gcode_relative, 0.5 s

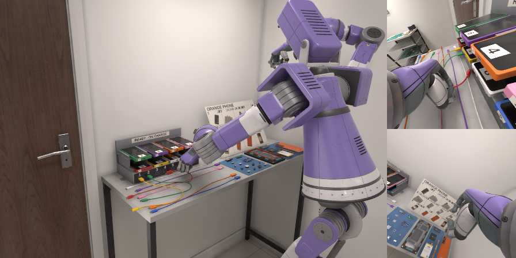R 400 -274 1331, 0 0 -100, 100 0 0, 11, tips 17 28 106, 17 66 108, 6 43 74, -10 40 66. L 499 253 874, 30 3 -95, 15 -99 2, 0, tips 18 -39 106, 19 -51 108, 7 -45 64, -10 -43 57. Base. Camera -479 1000 1428, 74 -61 -27, -63 -77 1

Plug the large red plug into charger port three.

T1 G91 G1 X0.0 Y0.0 Z0.0 A0.0 B0.0 C0.0 S11.6
